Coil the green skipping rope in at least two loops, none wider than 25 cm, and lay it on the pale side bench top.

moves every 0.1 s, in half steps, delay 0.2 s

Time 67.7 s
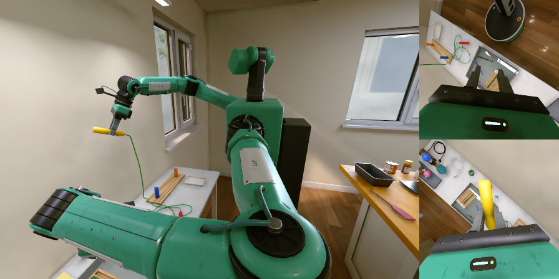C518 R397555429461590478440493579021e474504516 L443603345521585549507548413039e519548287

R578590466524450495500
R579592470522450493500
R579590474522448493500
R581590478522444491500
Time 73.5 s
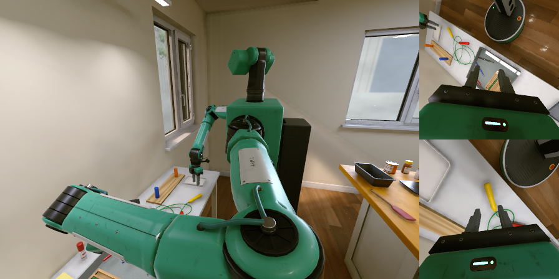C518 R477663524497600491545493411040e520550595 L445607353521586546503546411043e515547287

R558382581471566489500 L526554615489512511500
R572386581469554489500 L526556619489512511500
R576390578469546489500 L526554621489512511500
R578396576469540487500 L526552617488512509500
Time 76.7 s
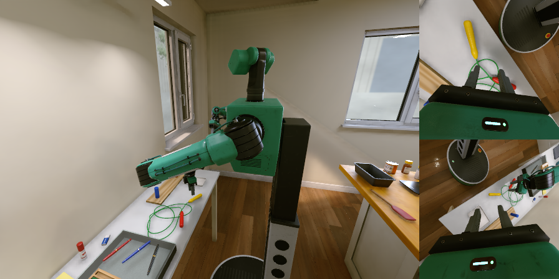C518 R509604566491585448447451431040e607552596 L471674500502600502546500411043e445590417

L508520546498488502500
L503510524500494502500
hold
L498500496
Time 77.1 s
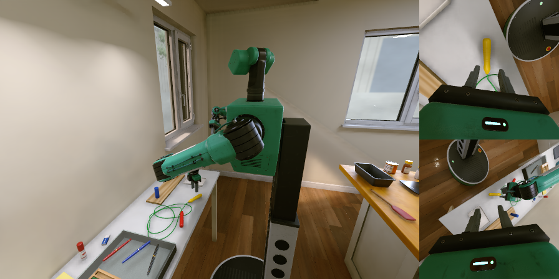C518 R509603566491585448447451431040e607552597 L474679514501600499556499417043e452593429

hold
L500504498500498500500
L500526500500488500500
L498552502502480500500
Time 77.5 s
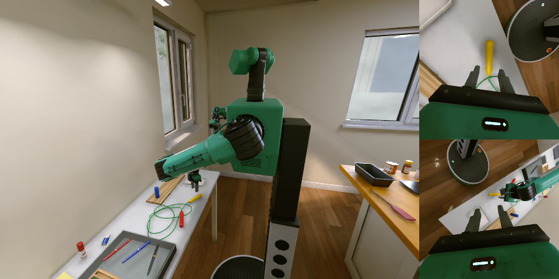C518 R509603566491585448447451431040e607552597 L473680514500600500557500418043e452593429

L498566502502480500500
L500568500500484500500
L502560498500490502500
L502548498
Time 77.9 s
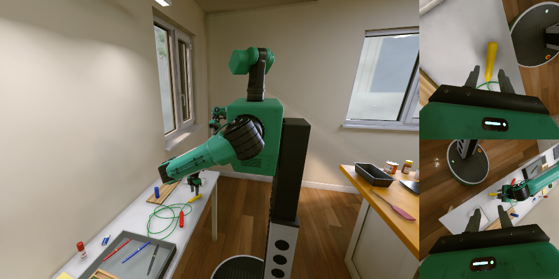C518 R509603566491585448447451431040e607552597 L473692515501600500567499426043e458601431

L502526498
L502506498502500500500
hold
hold
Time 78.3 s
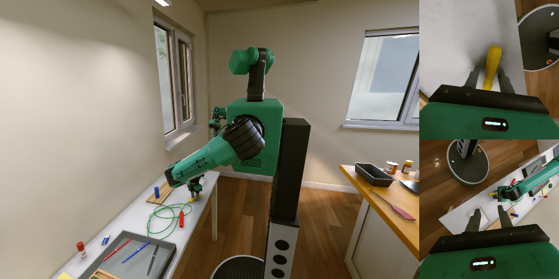C518 R509603566491585448447451431040e607552597 L473700515500600500569500428043e462604432

L500498498
hold
L502498498500500500460
L502498496500500500460
L500498496500500500462
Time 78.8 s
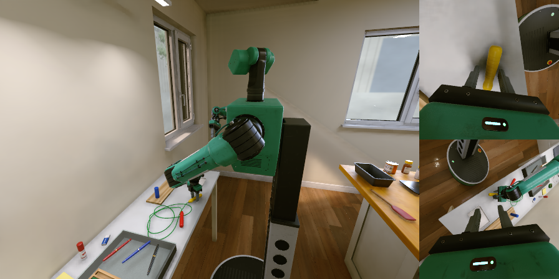C518 R509603566491585448447451431040e607552597 L473700515500600500569500428038e462604432

L500498498
hold
hold
hold
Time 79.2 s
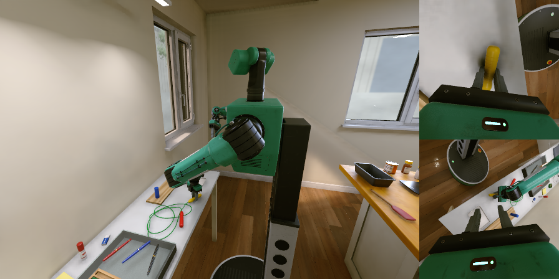C518 R509603566491585448447451431040e607552597 L473700515500600500569500428022e462604432

L486470499508480498500
L470442501516460493500
L454420508521448489500
L449406519525442487500
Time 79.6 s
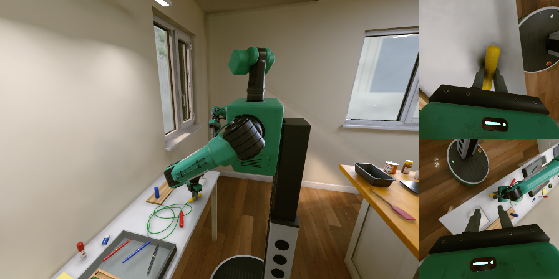C518 R509604567491585447447451431040e607552597 L471696515501600504576502435022e457602427

L452402540524454491500
L459406560522468495500
R504498500 L455410568520468495500
L443418565518462491500
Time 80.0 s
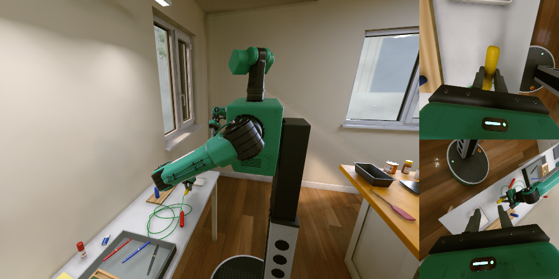C518 R509603566491585448447451431040e607552596 L459675524504597524595504469022e450597421

L425430554513448485500
L408448537509434482500
L392476507503422478500
L391502477497416474500
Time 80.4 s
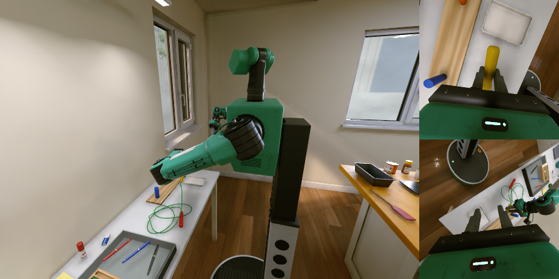C518 R509603566491585447447451431040e607552596 L446661535502594533600497501022e449592425

L395518449493412474500
L406524431489414477500
L416528416489416479500
L423530408489414481500
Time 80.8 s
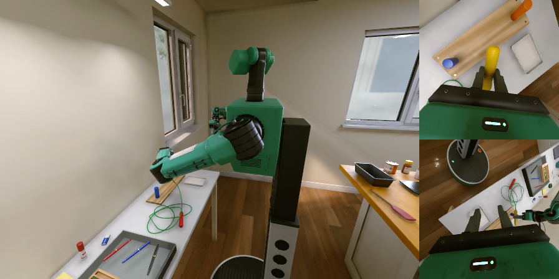C518 R509603566491585448447451431040e607552596 L420663527500596529573480566022e449593423

L437534399487410483500
L451538396485408483500
L463544392483406483500e502524464
L473546391481404485500e506528466
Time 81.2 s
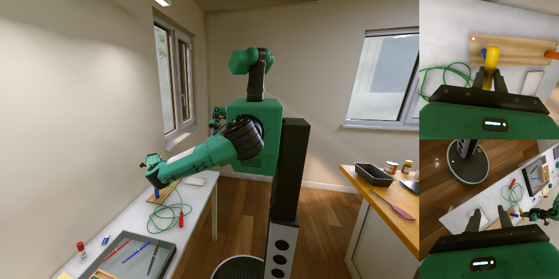C518 R509603566491585448447451431040e607552596 L406671506497598519513482597022e447596413

L485550389479404487500
L493552390482404491500
L505556390488400493500
L515558393494402496500
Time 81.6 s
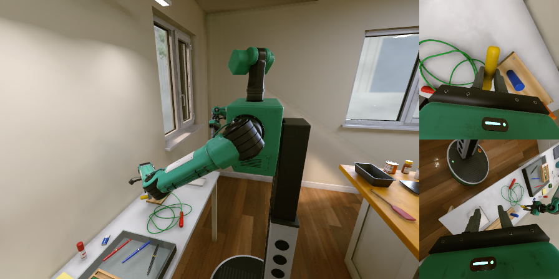C518 R509603566491585447447451431040e607552596 L402680486499600505452495587022e448602403

L523556405498410498500
L526552419500418500500
L523540439500436500500
L520530455500452500500
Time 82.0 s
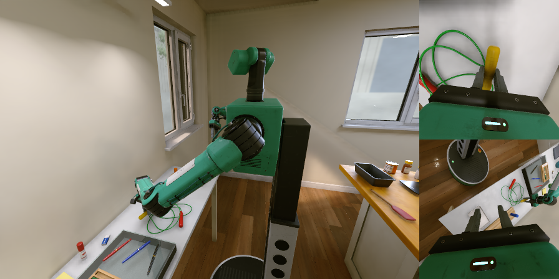C518 R509603566491585448447451431040e607552596 L406693464500600500406500535022e453611387

L513516473500474500500
hold
hold
hold
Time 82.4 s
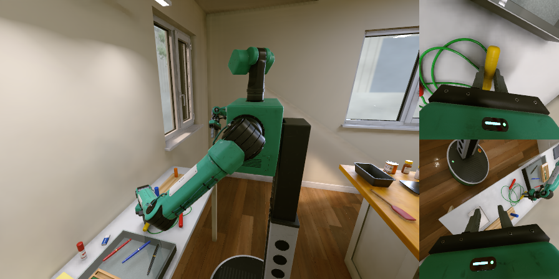C518 R509603566491585447447451431040e607552596 L409699456500600500400500506022e456614382

L500498498500500500518
hold
L502498498
hold
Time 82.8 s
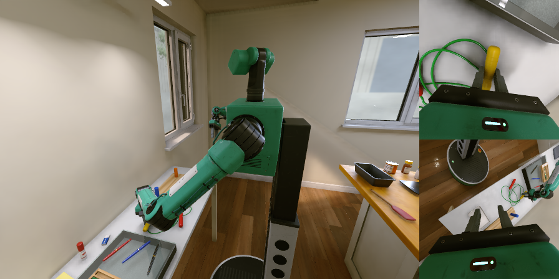C518 R509603566491585448447451431040e607552596 L409699456500600500400500506040e456614382

hold
hold
L500472498
L500440498
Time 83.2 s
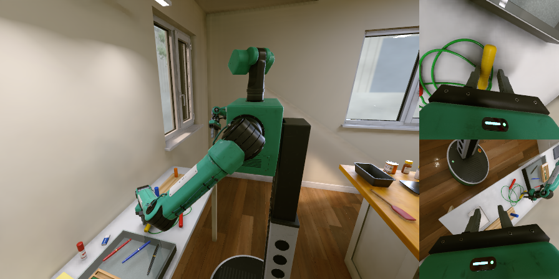C518 R509603566491585448447451431040e607552596 L409699456500600500400500506040e456614382

L504414502502510500500
L512408507502526500500
L521428517500554500500
L529454527498582500500
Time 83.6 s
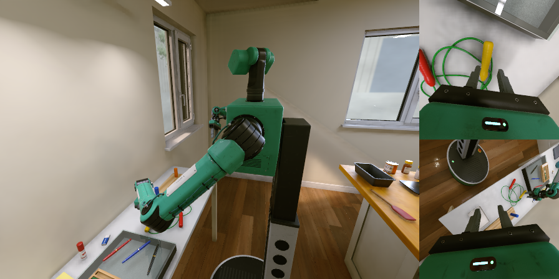C518 R509603566491585448447451431040e607552596 L410681458500600501402499520040e453610376

L534472534498596498500
L536482534500598498500
L536484532500600500500
L536484530500600500500
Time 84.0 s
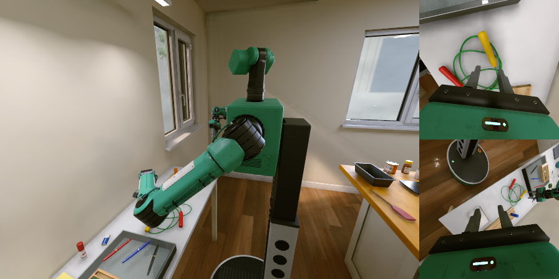C518 R509603566491585447447451431040e607552596 L416676464500600500432501573040e448604378

L533484528500594500500
L531486528500586500500
L527488525500576500500
L523490519500564500500
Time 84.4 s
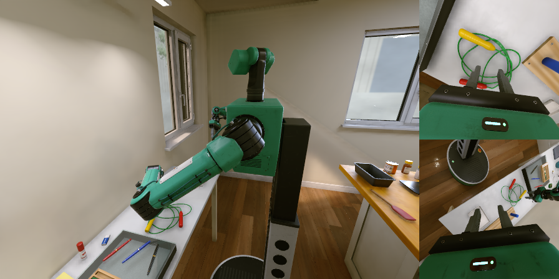C518 R509603566491585448447451431040e607552596 L424673472500600499503501600040e445600382

L519490513500550500500
L514492509500536500500
L508496506502520500500
hold
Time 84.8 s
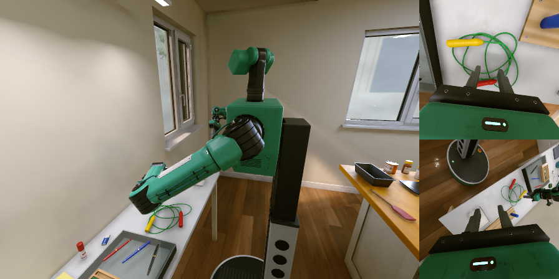C518 R509603566491585448447451431040e607552596 L427671475500600499534501594040e443597385

hold
L506522506500498498460
L513550517
L517572525
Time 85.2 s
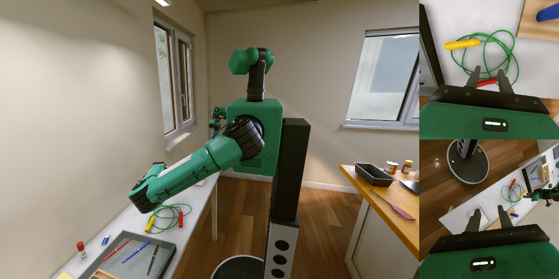C518 R509603566491585448447451431040e607552596 L428673476500600500537500593028e444598386

L515584525
L511584515
L506578506
L502564498
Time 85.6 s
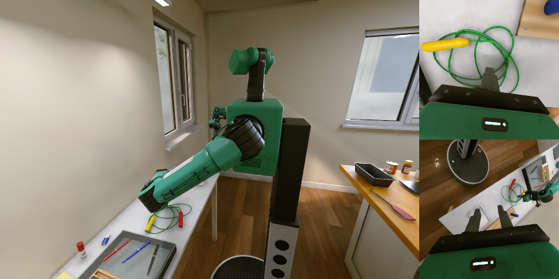C518 R509603567491585448447451431040e607552596 L430692481501600499536500593000e449605395

L502548498
L502524498
hold
hold
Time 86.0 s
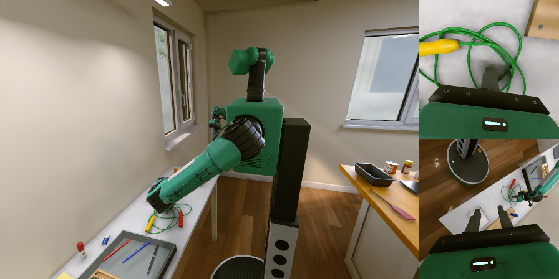C518 R509603566491585448447451431040e607552596 L431701482501600500536500593000e453609399

L500500490500500502540
L499500484500500502540
L499500480500500502540
L503500484502500500540
